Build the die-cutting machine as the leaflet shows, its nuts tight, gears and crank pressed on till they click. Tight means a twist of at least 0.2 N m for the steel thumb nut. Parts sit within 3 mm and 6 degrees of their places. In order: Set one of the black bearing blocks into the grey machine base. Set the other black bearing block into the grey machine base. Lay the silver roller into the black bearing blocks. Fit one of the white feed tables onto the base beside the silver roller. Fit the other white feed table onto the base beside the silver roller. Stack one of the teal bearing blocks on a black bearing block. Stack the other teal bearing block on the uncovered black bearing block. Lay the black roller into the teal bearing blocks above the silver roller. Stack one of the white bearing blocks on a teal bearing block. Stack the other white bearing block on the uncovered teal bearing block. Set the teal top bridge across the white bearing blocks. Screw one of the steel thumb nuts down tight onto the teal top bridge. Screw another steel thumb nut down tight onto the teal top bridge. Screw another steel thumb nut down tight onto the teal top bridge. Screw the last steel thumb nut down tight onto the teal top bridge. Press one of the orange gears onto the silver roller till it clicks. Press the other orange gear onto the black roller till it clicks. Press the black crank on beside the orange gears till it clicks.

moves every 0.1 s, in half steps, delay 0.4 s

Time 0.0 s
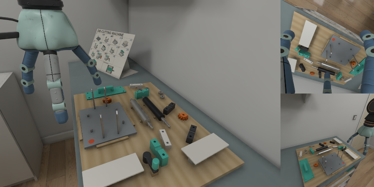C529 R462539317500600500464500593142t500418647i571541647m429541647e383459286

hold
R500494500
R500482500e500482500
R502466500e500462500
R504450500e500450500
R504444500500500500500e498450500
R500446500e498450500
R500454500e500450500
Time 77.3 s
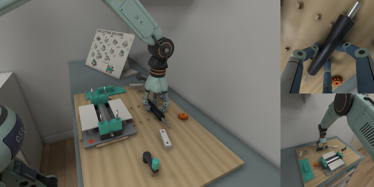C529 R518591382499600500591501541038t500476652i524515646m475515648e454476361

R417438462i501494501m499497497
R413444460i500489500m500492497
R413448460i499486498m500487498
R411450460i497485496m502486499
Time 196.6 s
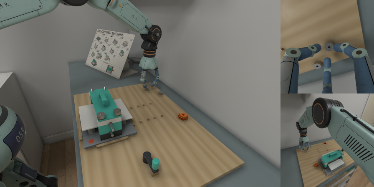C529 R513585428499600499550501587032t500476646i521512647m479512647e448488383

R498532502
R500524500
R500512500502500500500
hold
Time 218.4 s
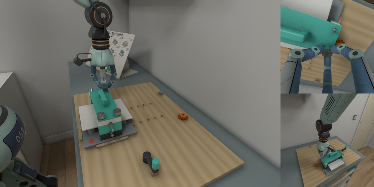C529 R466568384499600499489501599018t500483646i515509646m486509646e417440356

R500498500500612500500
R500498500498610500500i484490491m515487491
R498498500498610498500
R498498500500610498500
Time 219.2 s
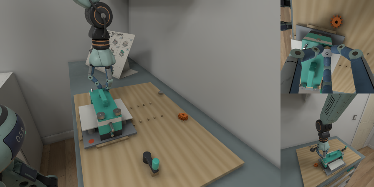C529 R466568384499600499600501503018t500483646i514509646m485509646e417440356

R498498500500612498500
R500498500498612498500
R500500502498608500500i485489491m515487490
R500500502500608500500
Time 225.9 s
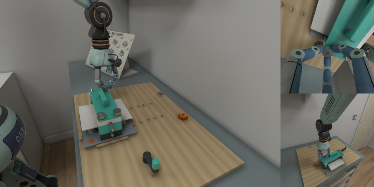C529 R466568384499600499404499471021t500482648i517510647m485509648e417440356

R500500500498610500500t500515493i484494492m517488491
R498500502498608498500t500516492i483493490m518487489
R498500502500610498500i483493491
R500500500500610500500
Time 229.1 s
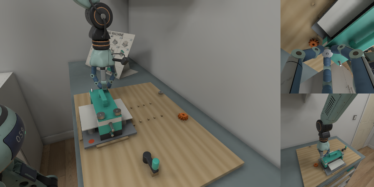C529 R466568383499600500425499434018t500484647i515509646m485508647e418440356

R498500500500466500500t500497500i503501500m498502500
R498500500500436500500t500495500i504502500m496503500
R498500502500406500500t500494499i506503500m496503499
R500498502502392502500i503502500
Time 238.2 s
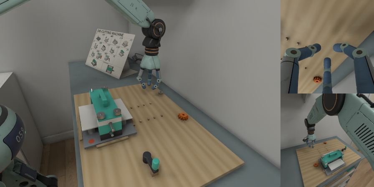C529 R515580411499600499588502548032t500476647i521511646m479512646e447475373

R519506512502482498500
hold
R502498500
hold
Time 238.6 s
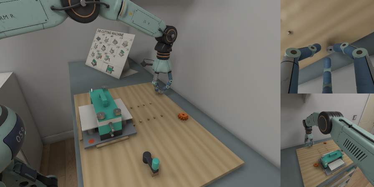C529 R527585417499600499563502578032t500476647i521511646m479512646e455498378

R500502500
R500514502
R502528504500498500500
R502530502
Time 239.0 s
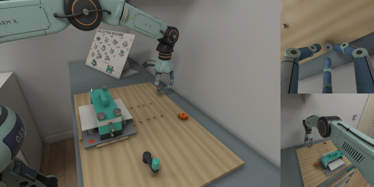C529 R530586419500600500556500583032t500476647i521511646m479512646e456503378

R500524500
R500512500
hold
hold
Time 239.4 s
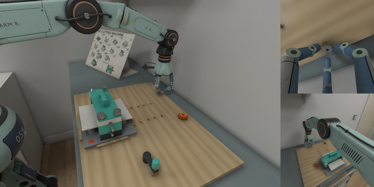C529 R530590419499600500556501583032t500476647i521511646m479512646e456506379

hold
Rt500505500i497499500m504497500
hold
Rt500505500i497499501
Rt500505500i497498501m504498500
Rt500505500i496498500m504498500
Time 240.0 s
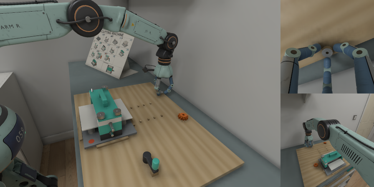C529 R530592419500600500556500583032t500476647i521511646m479512646e457508379

Rt500503500i495497500m504498500
Rt500502499i497498499m502498499
Rt500505497i493496496m506496496
Rt500508496i490494494m510494494
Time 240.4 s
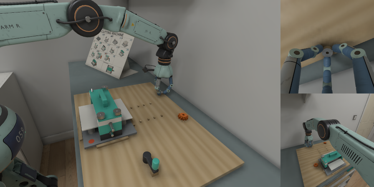C529 R530592419500600500556500583023t500481647i518510647m483510647e457508379

Rt500507497i492496496m508495496
R494488497500496500500
R487468493500488500500m507496497
R467454483500470500500
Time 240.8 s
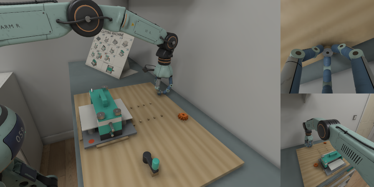C529 R530592419500600500556500583020t500483647i516509647m484509647e457508379

R441454469500446500500
R424456457500428500500
R418460454500424500500t500507497i491494496m510495496
R416464454498422502500t500508496i490493495m511494495
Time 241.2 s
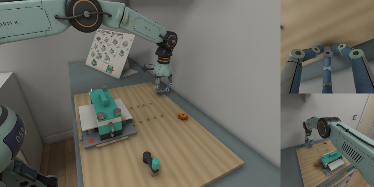C529 R529589419500600500552500585019t500483646i516509647m484509646e456502378

R416464454498420502500t500509496i489493494
R418464454498422502500
R418462454498424502500
R418464454498424502500
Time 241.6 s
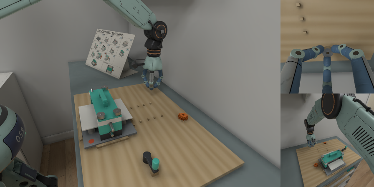C529 R514580411501600500508499600019t500483646i516509647m485509646e448476373

R418464454500422502500
R418464454500422502500
R420466455498422502500
R418474456498422502500
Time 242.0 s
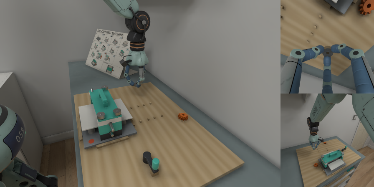C529 R496572401501600500451500587019t500484646i516509647m485509646e436457367

R418484456498422502500
R424492457498426502500
R427496459500428502500
R439502466500440502500
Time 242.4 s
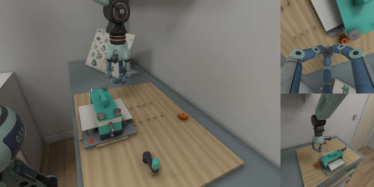C529 R481565392501600501415500552019t500484646i516509647m485509646e422443359

R454508474500456500500
R471508483498472500500t500507497i490495495m509495495
Rt500506497i491495496m507496496
R498502500500498502500t500506498i492496497
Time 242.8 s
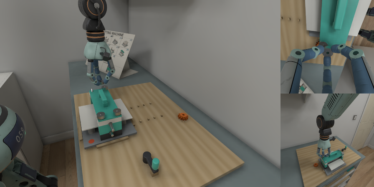C529 R461562382500600500400500491019t500484646i516509646m485509646e410436352

Rm507496497
Ri492495496
hold
R502502500
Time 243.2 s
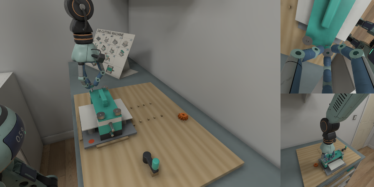C529 R454563378501600500405500469019t500484646i516509647m485509646e406434350

R504504502
R502506504498502500500
R500506502
R500506500
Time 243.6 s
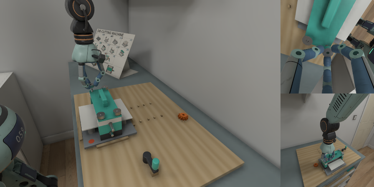C529 R454563378500600500405500469019t500483647i516509647m485509646e407434350

R500506500
R500508500
R500510500
R500510500
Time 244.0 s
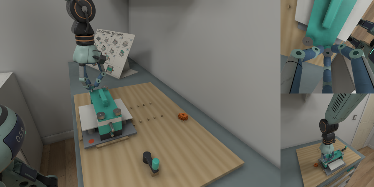C529 R455564379500600499405500470019t500483647i516509647m485509646e408434351

R500508500
R500506500
hold
hold
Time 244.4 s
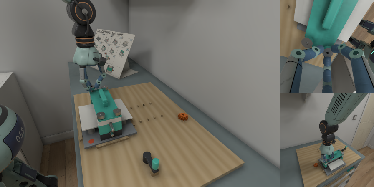C529 R455566379500600499405500470019t500483647i516509647m485509646e409435352

R500502500500510498500t500508496i490494495m510494495
R500502498500528498500i489494494m511494494
R500500498500560500500
R500500498502592500500
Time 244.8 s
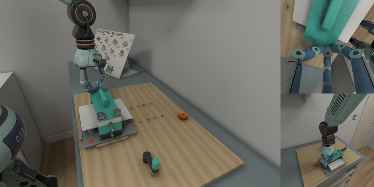C529 R455567379500600499405500470019t500484647i516509647m485509646e410436352

R500500498502606500500t500509496m510494495
R500500498500610500500
R500500498500610500500
R498500498500610500500
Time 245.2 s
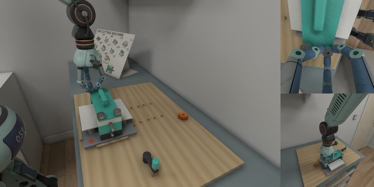C529 R455567379500600499400500501019t500484646i516509646m485509646e410435352

R498500498500612500500
R500500500500610500500
R500500500500610500500
R500500500500610500500
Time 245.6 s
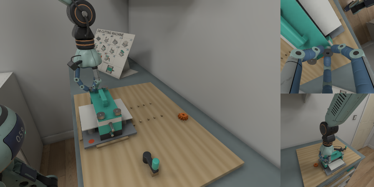C529 R455567378500600500433501574019t500484646i516509646m485509646e410435352

R500500500500610498500
R500500500502610498500
R500500500502612500500
R500500502500610500500
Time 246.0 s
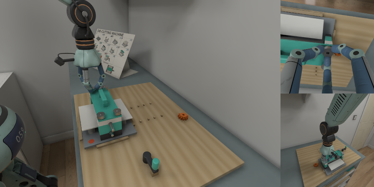C529 R455567378500600499508501600019t500484646i516509646m485509646e410435352

R502500502500610500500
R502500500500610498500
R502500500500612498500
R502500502502612498500
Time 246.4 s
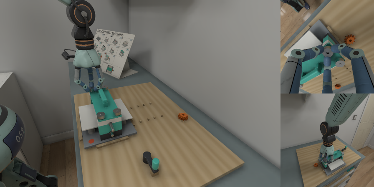C529 R455567378500600499579500562019t500484646i516509646m485509646e410435352

R502500500502608498500
R502500500500608500500
R504500500500610500500i488496495m509494495
R504500500500610498500
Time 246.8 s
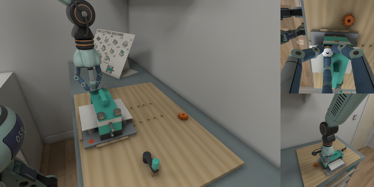C529 R454567378500600499599500484019t500483646i516508646m485508646e410435352

R502500500500610498500
R502500498500612498500
R502500498500610500500
R502500498500610500500i490495496m511495495
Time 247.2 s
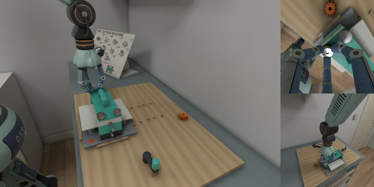C529 R454567378500600499557499418019t500483647i516508646m485508646e410436352

R502500498500610498500
R502500498500602498500
R502500498500564500500
R502500498500526500500
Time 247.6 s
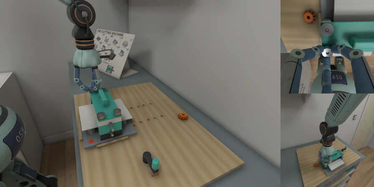C529 R455567378500600499478499402019t500483647i515509646m484508646e410436352

hold
hold
R500500500500500500500
Ri491493495
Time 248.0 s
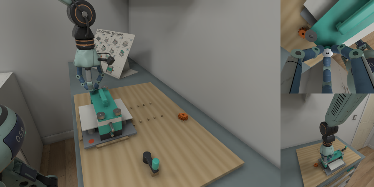C529 R455567379500600499428500430019t500483646i515509647m484508646e410436352

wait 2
R500500498500496500500t500508496i491495495m510496495
R500500496500490500500t500503498i496498498m504498498
R500500496500480500500t500499500i501500500m499500500
R500500498500466500500t500497500i503501500m498502500
R500500498500436500500t500496500i505502500m497503500
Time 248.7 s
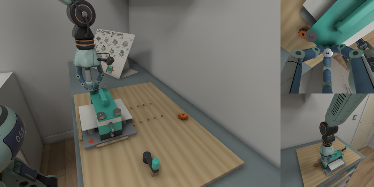C529 R455567379500600499426500432019t500484646i516509647m485508646e410436352

R500500500500408500500t500495500i505502500m497504500
R500500500500394500500i503502500
R500500500498390500500i501501500m499501500
R500500500498390500500
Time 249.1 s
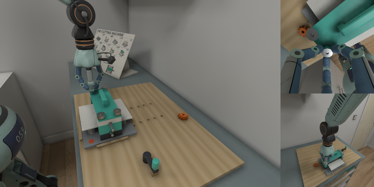C529 R455567378500600500437500422022t500481647i516510647m482508647e410435352

R500500500500390502500
R502500500500390502500
R502500500500390500500
R500500500500390500500
